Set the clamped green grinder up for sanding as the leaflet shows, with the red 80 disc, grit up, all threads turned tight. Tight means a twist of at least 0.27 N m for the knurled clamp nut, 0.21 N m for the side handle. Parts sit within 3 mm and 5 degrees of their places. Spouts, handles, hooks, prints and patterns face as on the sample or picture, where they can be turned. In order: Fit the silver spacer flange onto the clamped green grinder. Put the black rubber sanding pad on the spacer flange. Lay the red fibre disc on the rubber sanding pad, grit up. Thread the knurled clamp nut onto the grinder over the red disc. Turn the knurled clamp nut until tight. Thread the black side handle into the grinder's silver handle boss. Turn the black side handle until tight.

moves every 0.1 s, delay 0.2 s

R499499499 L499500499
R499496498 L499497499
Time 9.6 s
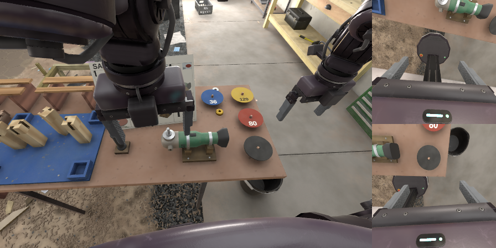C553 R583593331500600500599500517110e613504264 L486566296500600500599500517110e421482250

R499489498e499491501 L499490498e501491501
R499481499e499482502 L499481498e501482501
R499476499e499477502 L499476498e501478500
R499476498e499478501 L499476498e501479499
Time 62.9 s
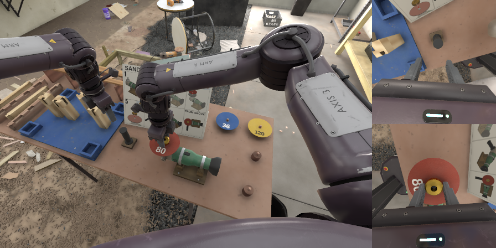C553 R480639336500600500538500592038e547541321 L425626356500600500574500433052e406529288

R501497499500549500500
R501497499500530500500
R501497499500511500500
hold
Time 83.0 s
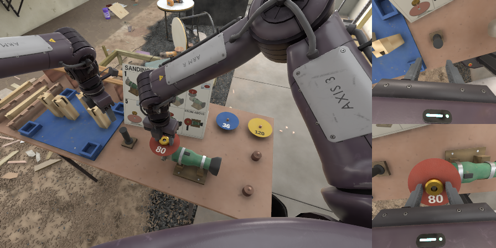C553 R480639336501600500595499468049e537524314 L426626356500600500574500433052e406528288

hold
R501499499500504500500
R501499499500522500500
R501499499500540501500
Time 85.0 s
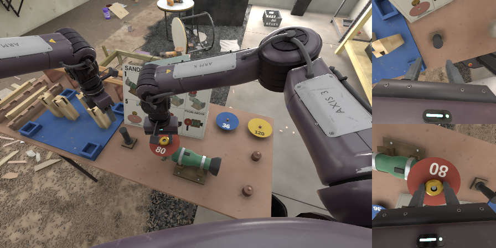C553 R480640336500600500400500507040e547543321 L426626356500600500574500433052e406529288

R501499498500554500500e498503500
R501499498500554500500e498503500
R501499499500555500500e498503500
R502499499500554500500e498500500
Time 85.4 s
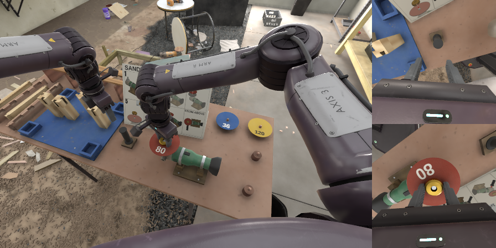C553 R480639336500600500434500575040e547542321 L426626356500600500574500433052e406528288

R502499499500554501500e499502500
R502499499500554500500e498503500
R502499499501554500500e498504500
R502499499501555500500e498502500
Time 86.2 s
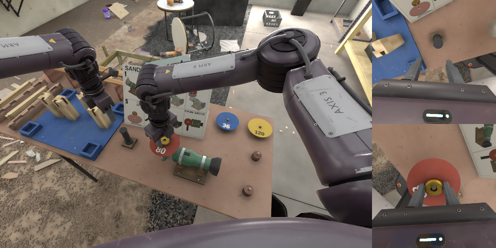C553 R480640336501600500573500569040e547544321 L426626356500600500574500433052e406529288

R501499499
hold
R501499499501503500514
hold
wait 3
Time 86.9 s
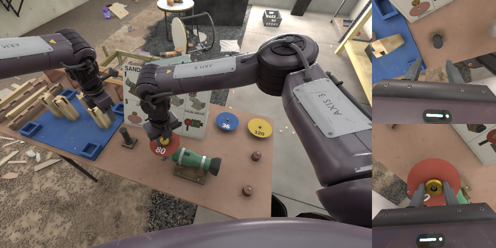C553 R480640336500600500583500555038e548546321 L426627356500600500574500433052e406529288

hold
hold
R501499499500501500500
hold
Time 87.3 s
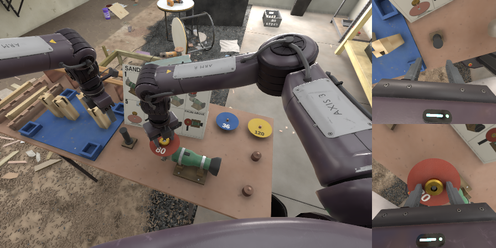C553 R480640336500600500585499553052e548546321 L426627356500600500574500433052e406529288

hold
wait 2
R502500499
R503500499
hold
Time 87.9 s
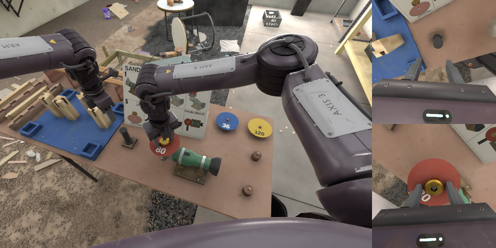C553 R480640336501600500585499553052e548546321 L426627356500600500574500433052e406529288

hold
hold
R501490499e498488499 L504511499500500500495e501517505
R503482498e500478498 L508524500e503527509
R514479493e513481499 L509534501e508527511
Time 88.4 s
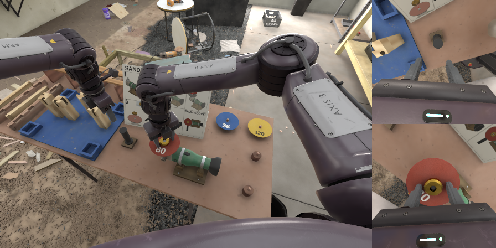C553 R481640336501600500585499553052e548546321 L426627356500600500574500433052e406529288

R526481487e526485499 L510536502e511524512
R538483482e535479497 L509532500e511521509
R545484478e541479494 L506523499
R547485476e545487492 L503511498
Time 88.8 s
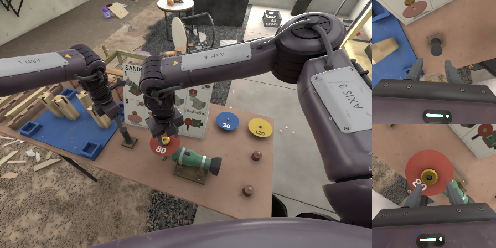C553 R486632333501600500585499553052e555537321 L429640357500600500574500433047e408539291

R546485477e546491489
R544486478e544492486 L500499499
R541487480e538490484
R532490484e528488485
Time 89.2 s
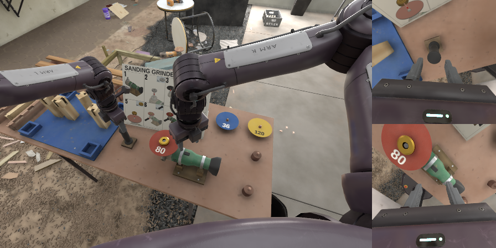C553 R506625324500600501585500553052e574529317 L430646357500600500574500433047e409543293

R522492488e519490488
R511496494e509496494
R503498498
R500500499
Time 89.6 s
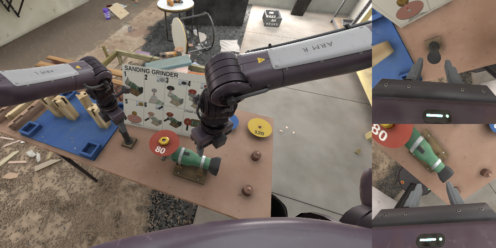C553 R519621318500600501585500553052e588525310 L430646357500600500574500433047e409543293

hold
hold
hold
L500510499
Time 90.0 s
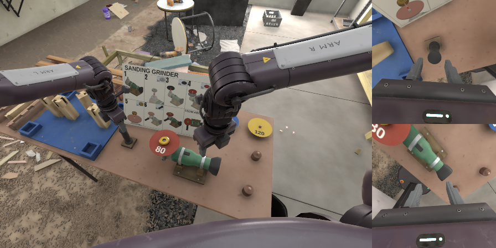C553 R521620317500600500585500553052e589525310 L430646357500600500574500433047e409543293

L501521499
L501526499
L501525499e507523505
L501523499
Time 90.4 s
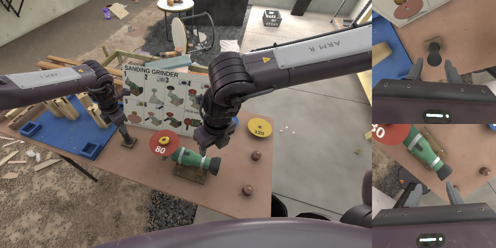C553 R521620317500600500585499553052e589525310 L430651358500600500574500433047e410546294

L501519498
L501510498
hold
hold
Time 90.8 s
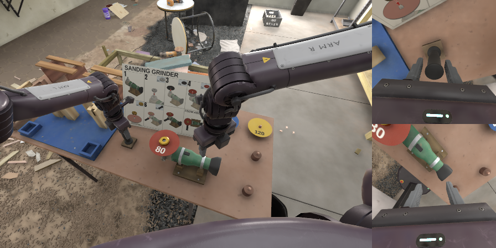C553 R521621317500600500585499553052e589525310 L430661357500600500574500433047e412553295

L500499499500500500460
R500499499 L500499499500500500460
L500499498500500500460
hold
hold
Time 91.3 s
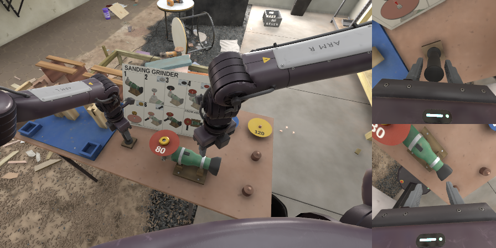C553 R521620317500600500585500553052e589525310 L430662358500600500574500433047e412554295

L500499499500500500466
hold
hold
hold
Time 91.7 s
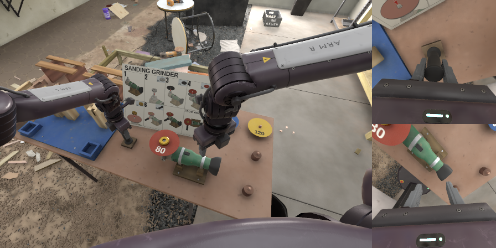C553 R521620317500600500585499553052e589525310 L430662358500600500574500433032e412554295

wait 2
L500492498
L500486498501500500500
L499487498503500499500
L499492497506500498500
L499498496511500496500
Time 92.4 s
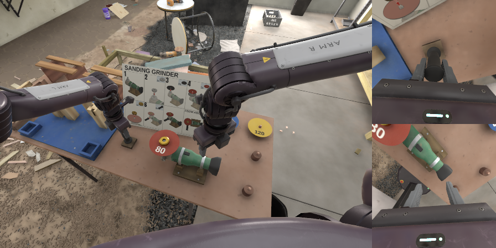C553 R521620317500600500585500553052e589524310 L430659357500600500574500433032e411552294

L499502494514500495500
L501504492516500494500
L504503491517500494500
L506503488517500494500
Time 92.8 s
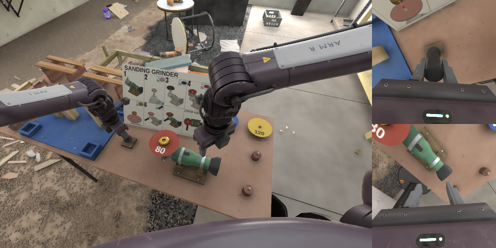C553 R521620317500600500585500553052e589525310 L430659356505599515574507434032e399551287

L508502485517500494500
L510501484518500494500e478508471
L512500482517500494500
L514498480517500494500e483517469
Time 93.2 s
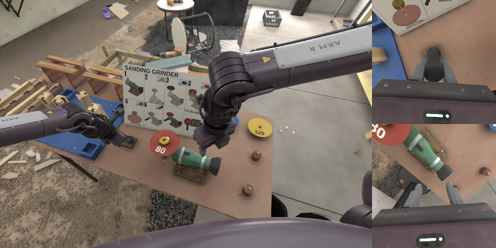C553 R521620317500600500585500553052e589525310 L432660352513591540576517437032e386554273

L516497478517500494500e485520468
L518496476518500494500e490520472
L520496474518500494500e494523475
L523495471518500494500e498525480
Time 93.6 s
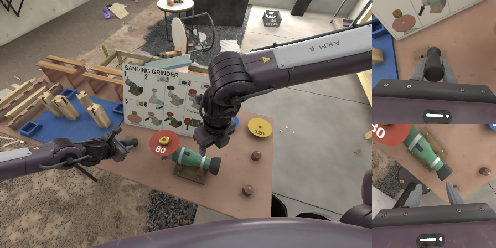C553 R521620317500600500585500553052e589525310 L437660345519578559577525442032e378560259

L525493469518500494500e502528484
L527492467518500494500
L529492466518501494500e511536492
L531491464518501494500e515540492
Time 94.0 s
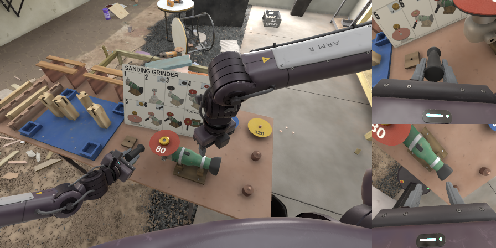C553 R521621317500600500585499553052e589525310 L447659333525558577580532449032e377571250

L532490462518500494500e520542492
L533490461517500494500e523544486
L531492464517500494500e524543477
L521502476516499495500e526538478
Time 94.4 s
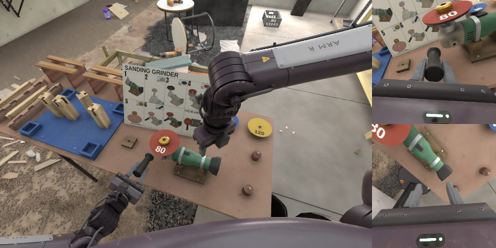C553 R521620317500600500585499553052e589525310 L460655315530531590583538459032e383587246

L511511489515500495500e526531483
L507512502511500496500e521522489
L505509510505500494500e515515490
L504505508495500477500e507508479
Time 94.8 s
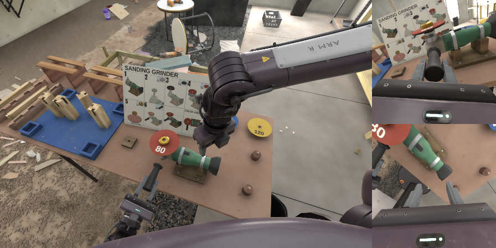C553 R521620318500600500585499553052e589525311 L470656305531506595586540469032e394604237

L501501502487500459500e502503475
L500499498483500451500
L500499498483501449500
L500500499483500449500
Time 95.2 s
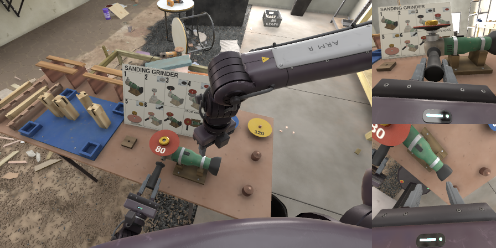C553 R521621317500600500585500553052e589525310 L471658308531500595595506469032e398608229

L500499500483500449500
L501499500483500449500e501501494
L500499499483500449500
L500499499484500449500
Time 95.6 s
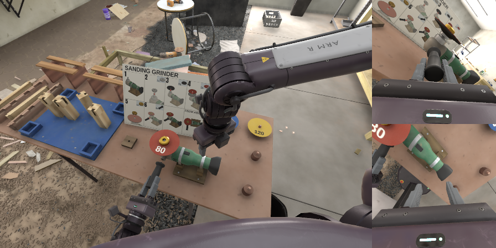C553 R521621318500600500585499553052e589525311 L471658308531500595569431478032e398608223

L501499499484501449500
L501500499483500448500e502500492
L500500499484500452500
L500499499490500471500
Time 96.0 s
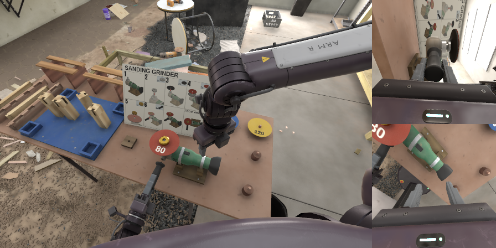C553 R521620318500600500585499553052e589525311 L471658308531499595499400500032e399608219

L500499499497500490500
L500499499500500498500
hold
L501499500
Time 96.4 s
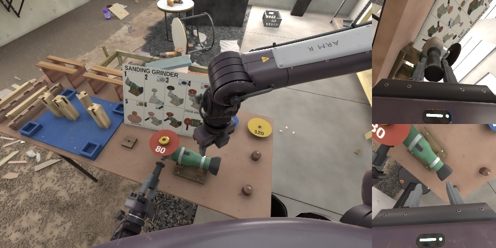C553 R521621318500600500585499553052e589525311 L471658308531500595455412515032e400608217

L502499503
L503499505
L504499505
L503499505
